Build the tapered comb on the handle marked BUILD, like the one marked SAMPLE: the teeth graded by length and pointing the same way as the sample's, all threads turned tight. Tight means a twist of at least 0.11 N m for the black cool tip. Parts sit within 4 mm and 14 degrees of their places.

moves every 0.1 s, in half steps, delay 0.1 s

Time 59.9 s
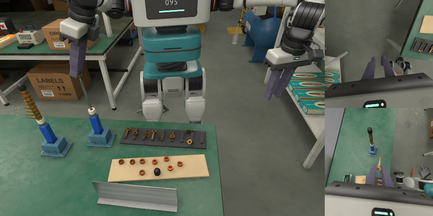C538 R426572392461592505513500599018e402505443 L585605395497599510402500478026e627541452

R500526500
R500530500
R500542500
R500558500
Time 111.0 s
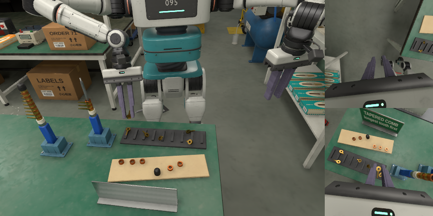C538 R460614391506592460401500485018e390526442 L585605395497599510402500478026e627541452

R492442504500462500500
R494444505500464500500e472484542
R494444505500464500500e472486542
R492444507502462501500
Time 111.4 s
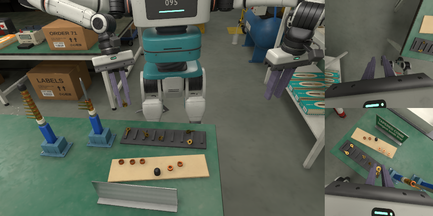C538 R458602393517591464409500458018e382522452 L585605395497599510402500478026e627541452

R490444507502462501500
R488446506500462500500
R490446507500462500500
R488444506499462502500
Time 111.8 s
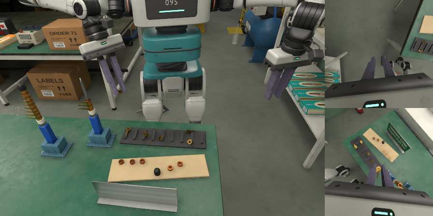C538 R456589394527592470425500433018e378523459 L585605395497599510402500478026e627541452

R487446508499462502500
R484446508500464500500
R481446506502464501500
R475450504502462501500
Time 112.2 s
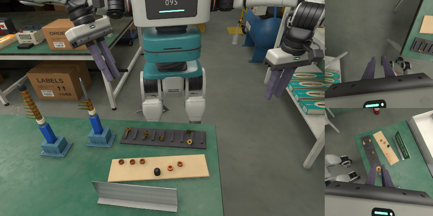C538 R452577396534592479447500415018e376523462 L585605395497599510402500478026e627541452

R470454500500462500500e499496504
R461464496500462500500e500494503
R453476490500464500500
R443494483500468500500
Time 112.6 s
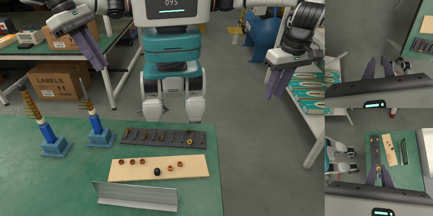C538 R444569395539591489473500404018e376523463 L585605395497599510402500478026e627541452

R437510481499472502500
R446514483499484502500
R459512488499494502500
R473508493
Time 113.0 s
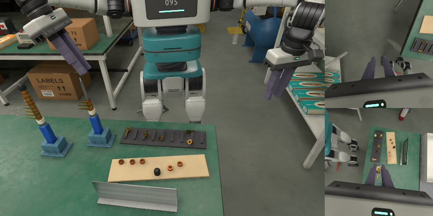C538 R432571392540591494486500401018e375526462 L585605395497599510402500478026e627541452

R485504497
R491502499
hold
hold
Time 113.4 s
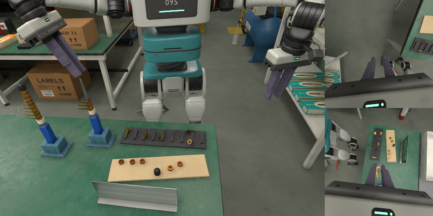C538 R430571391540592494486499401018e375526463 L585605395497599510402500478026e627541452

hold
R500510500
R500520500500498500500
R500526500
R501528498
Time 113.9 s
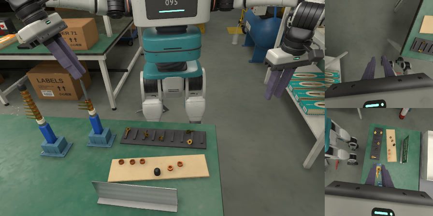C538 R430574391539592495487500401018e375527463 L585605395497599510402500478026e627541452

R500540500
R500552500
R500564500e497512500
R500568500
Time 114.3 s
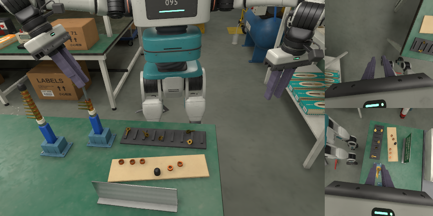C538 R430584391540592495487500401018e374530463 L585605395497599510402500478026e627541452

R500554500
R499538502500500500510
R500518500
hold
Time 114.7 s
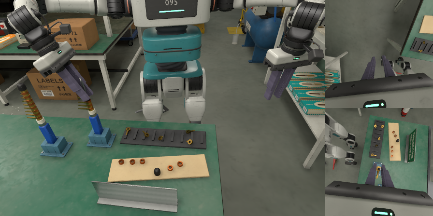C538 R430595391540592495487500401018e373533463 L585605395497599510402500478026e627541452

R500500500
hold
hold
R497498500
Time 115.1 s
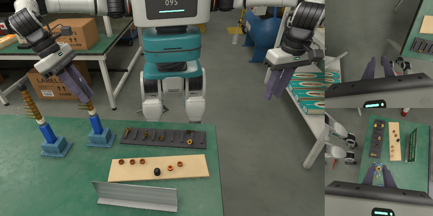C538 R430595391540592495487500401028e373533463 L585605395497599510402500478026e627541452

R489492502
R476482500
R458472489
R447468474
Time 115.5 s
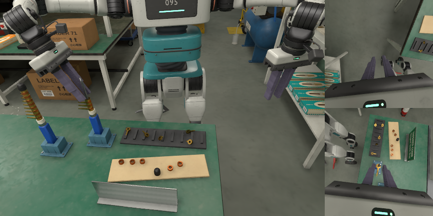C538 R425591390540592494487499401028e373533465 L585605395497599510402500478026e627541452

R471474442502504501500
R505484415502508501500e543474427
R537496408500510500500e552476422
R555504414499512502500
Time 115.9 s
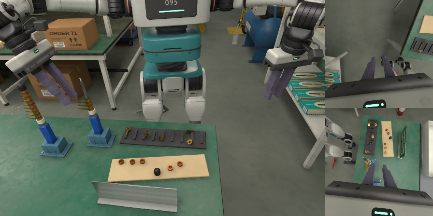C538 R424587374540592494483501402028e381528452 L585605395497599510402500478026e627541452

R571514426499516502500
R583520437498516499500
R589526449498514499500
R591530460499514502500
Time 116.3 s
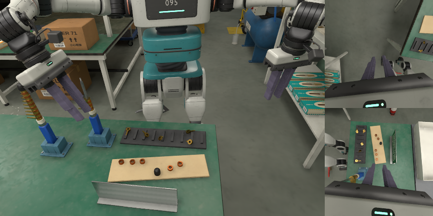C538 R441591360539592490472501404028e392528439 L585605395497599510402500478026e627541452

R593534471499516502500
R594538480498516499500e540498470
R594542487498514499500
R592544496498514499500
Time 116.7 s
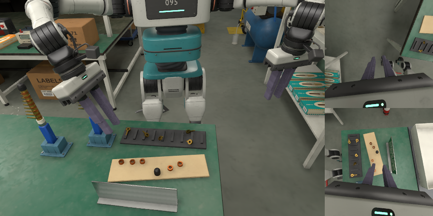C538 R462600355537592485461500408028e402528431 L585605395497599510402500478026e627541452

R590548502498514499500
R587548507498514499500
R585554513500514500500
R583558516500514500500e551502478
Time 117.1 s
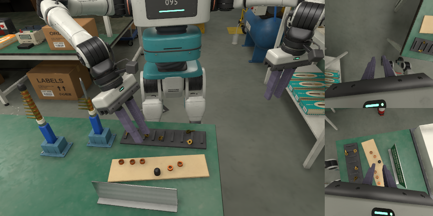C538 R482611357535592481452500413028e412530426 L585605395497599510402500478026e627541452

R580562516498512499500
R573562516498508499500
R556560511500504500500
R539552504500502500500
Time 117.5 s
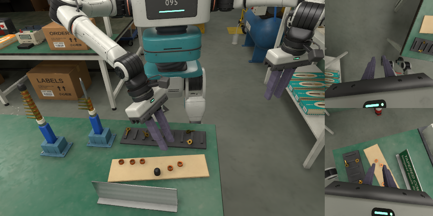C538 R497625360533592479446500416028e423533421 L585605395497599510402500478026e627541452

R522534501
R508514499
R501504498
hold
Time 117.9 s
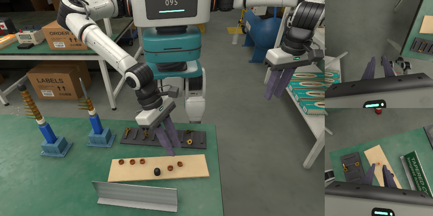C538 R500629360534592478446500416028e426536420 L585605395497599510402500478026e627541452

hold
R508508496
R514518491
R521532488
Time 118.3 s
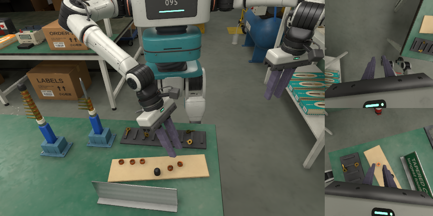C538 R502631359534592479446500416028e428538419 L585605395497599510402500478026e627541452

R522542487
R515542489
R508538493
R502530497
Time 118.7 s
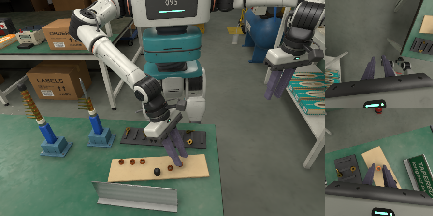C538 R505640357534592479446500416028e434546418 L585605395497599510402500478026e627541452

R502522501
R500510500
hold
hold
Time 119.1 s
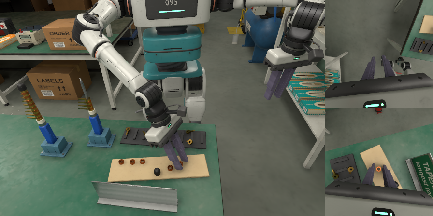C538 R506643357534592478446500416028e435547418 L585605395497599510402500478026e627541452

R500500500500500500489
hold
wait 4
R499492502
R499478502
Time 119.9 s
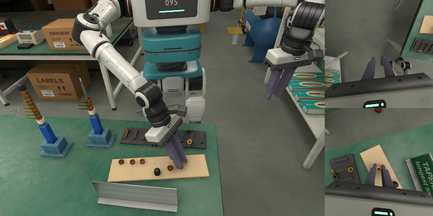C538 R506643357534592478446500416019e434547418 L585605395497599510402500478026e627541452

R494454501500502500500
R488426503500504500500
R476410510500508500500e469428509
R464408516500516500500
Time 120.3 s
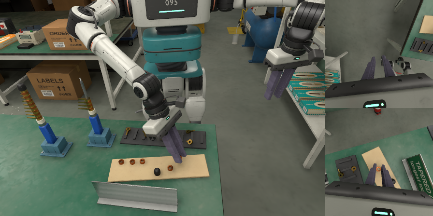C538 R504630358533592477444500417019e429536419 L585605395497599510402500478026e627541452

R454412519500522500500
R446416523502524501500
R440420525502524501500
R436424527502524501500
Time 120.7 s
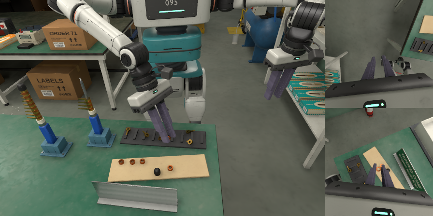C538 R493611362529592472431500428019e418519426 L585605395497599510402500478026e627541452

R432428529503526500500
R429432530503526500500e437466548
R426434530502524501500
R423438531500524500500
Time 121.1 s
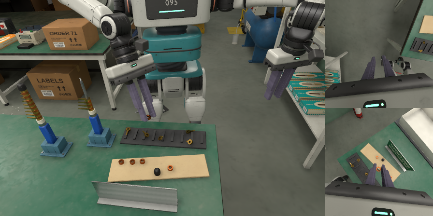C538 R478595369523592467418500443019e405509437 L585605395497599510402500478026e627541452

R422440532502526501500e437490556
R418444534502526501500e437500556
R415448535502526501500
R415450535502526501500e445508559
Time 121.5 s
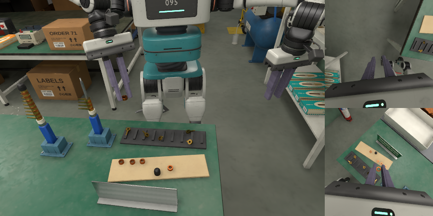C538 R460582376517591463409501459019e391508451 L585605395497599510402500478026e627541452

R414456536502524501500e443524558
R408462537502522501500e448524561
R412470535502518501500
R424482533502510501500
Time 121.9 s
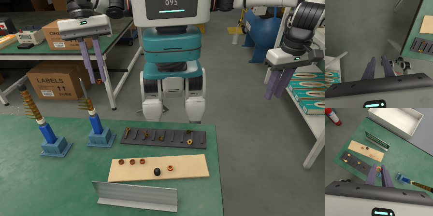C538 R441573384510591461403501476019e379513465 L585605395497599510402500478026e627541452

R441494526
R458502517500502503500
R477504508
R489502505e494516501
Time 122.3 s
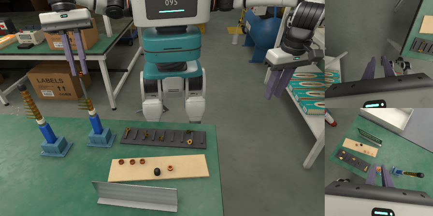C538 R430571389508591460402500479019e374519471 L585605395497599510402500478026e627541452

Re495516496
hold
hold
hold
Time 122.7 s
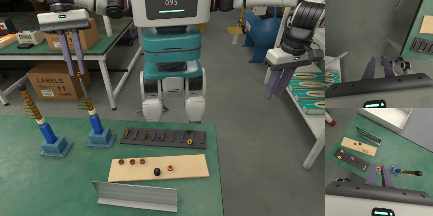C538 R429571390508592461402500479019e373521471 L585605395497599510402500478026e627541452

R501508498
R500518497
R500524500
R500528500
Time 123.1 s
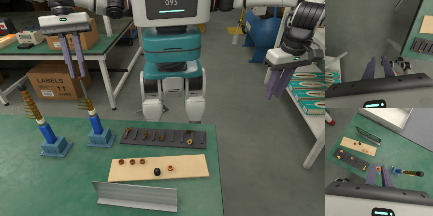C538 R429575389508592461402500480019e373522471 L585605395497599510402500478026e627541452

R500538500
R500548500
R500558500
R500564500
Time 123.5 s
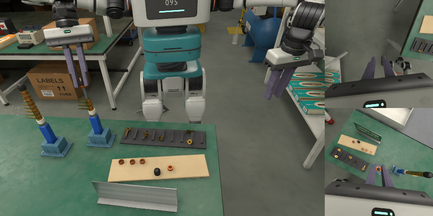C538 R429585389508592461402500479019e372526470 L585605395497599510402500478026e627541452

R500554500
R500534500500500500509
R500514500
hold
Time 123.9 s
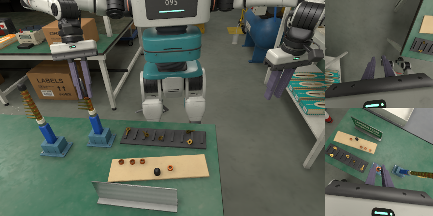C538 R429593389508592461402500480019e372528470 L585605395497599510402500478026e627541452

hold
hold
R500500500
R499500502
R497492510
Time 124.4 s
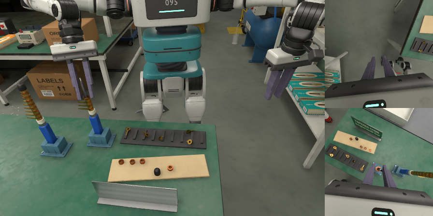C538 R429593389508592461402500480028e371528470 L585605395497599510402500478026e627541452

R495484524
R497482548
R503484567500502500500
R527510564500510500500
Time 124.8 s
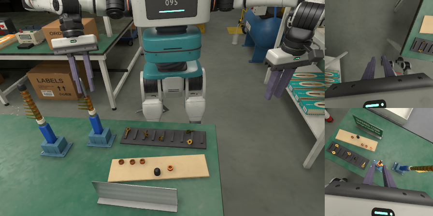C538 R428590399508592460402500480028e369532477 L585605395497599510402500478026e627541452

R553538553501516498500
R567558537503520500500
R568566522502520501500
R565572513500520500500
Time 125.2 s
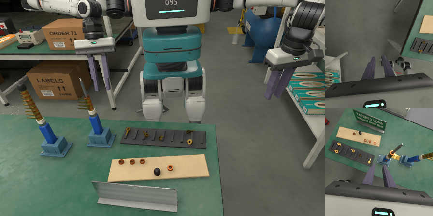C538 R441601408501592460400499494028e373528466 L585605395497599510402500478026e627541452

R561576505500522497500e564478396
R552580496500522497500
R543582489501520498500
R527574487501514498500
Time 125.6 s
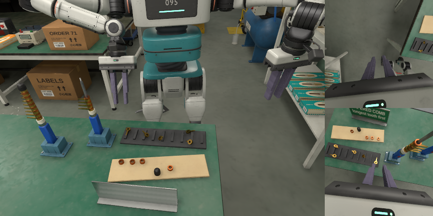C538 R453619407495592461401499510028e388527443 L585605395497599510402500478026e627541452

R511556485
R503534490498502499500
R500514493
R500504497
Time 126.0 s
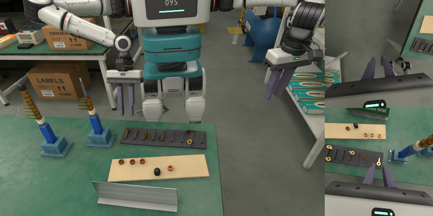C538 R455627405495592460401500513028e391532439 L585605395497599510402500478026e627541452

hold
hold
R499508492
R497518483
R497532478
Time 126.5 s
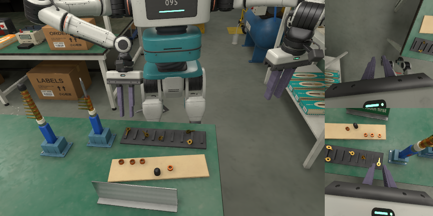C538 R454629403495592460401500513028e391534438 L585605395497599510402500478026e627541452

R496542475
R499542482e499538494
R500538490e493544500
R498530496
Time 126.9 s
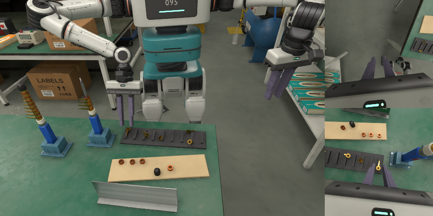C538 R454637399495592461401500513028e392541437 L585605395497599510402500478026e627541452

R498520499
R500510500
hold
hold
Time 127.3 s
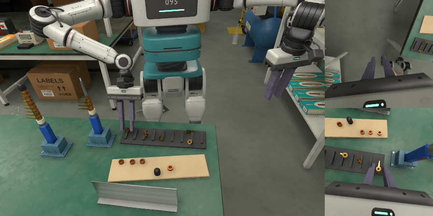C538 R454641399495592460401500513028e392543436 L585605395497599510402500478026e627541452

R500500500500500500489
hold
hold
hold
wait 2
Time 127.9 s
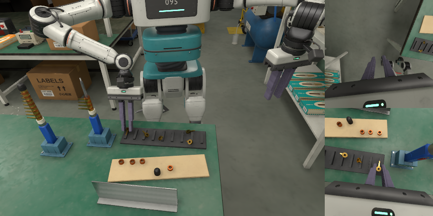C538 R454641399495592460401500513018e392543436 L585605395497599510402500478026e627541452

R500496500
R500482497
R499464494500502500500
R497440488500512500500
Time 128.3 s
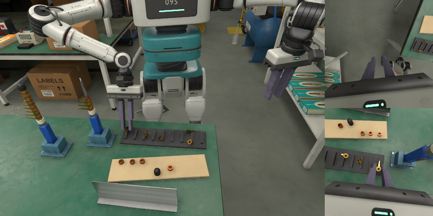C538 R454637398495592460401500514018e391541437 L585605395497599510402500478026e627541452

R493424482500524500500e504458501
R492428484502532501500
R493440490502536501500
R493446492500538500500
